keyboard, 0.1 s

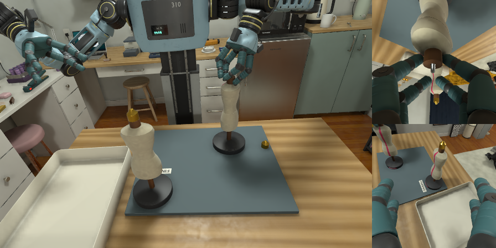R -351 165 552, 74 52 -43, -43 -13 -89, 112, tips 19 -66 131, 19 66 131, -19 66 131, -19 -66 131. L 101 247 585, -44 85 -29, 57 1 -82, 25, tips 19 19 131, 19 -22 131, -19 -11 129, -19 10 129. Base. Camera 1322, -5 56 82, 100 9 0

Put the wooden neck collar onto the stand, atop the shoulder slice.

L> z24 thumb 0 4 0 index 0 -3 0 middle 0 -6 1 ring 0 7 1
